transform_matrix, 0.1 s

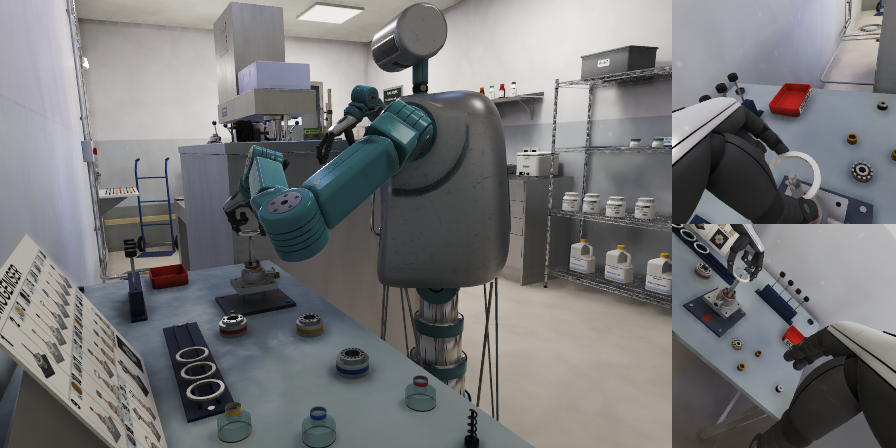R 332 -228 348, 0 0 -100, 70 71 0, 96, tips 15 -12 123, 21 106 124, 4 106 125. L 444 159 190, -1 -46 -89, -100 0 1, 35, tips 15 -12 124, 15 -78 126, 6 -45 63. Base. Camera -109 1109 393, 32 -93 -18, -95 -32 -3
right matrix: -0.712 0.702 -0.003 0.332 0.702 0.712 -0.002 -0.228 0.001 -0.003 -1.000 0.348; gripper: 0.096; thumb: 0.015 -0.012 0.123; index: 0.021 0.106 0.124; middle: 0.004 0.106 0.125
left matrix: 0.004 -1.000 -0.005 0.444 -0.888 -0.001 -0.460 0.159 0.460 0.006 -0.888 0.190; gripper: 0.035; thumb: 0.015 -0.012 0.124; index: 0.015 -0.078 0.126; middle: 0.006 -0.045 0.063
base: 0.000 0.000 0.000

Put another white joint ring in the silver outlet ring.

right matrix: -0.712 0.702 -0.003 0.332 0.702 0.712 -0.002 -0.228 0.001 -0.004 -1.000 0.348
left matrix: -0.002 -1.000 0.005 0.445 -0.888 -0.001 -0.460 0.157 0.460 -0.005 -0.888 0.149; gripper: 0.020; thumb: 0.015 -0.023 0.123; index: 0.016 -0.066 0.124
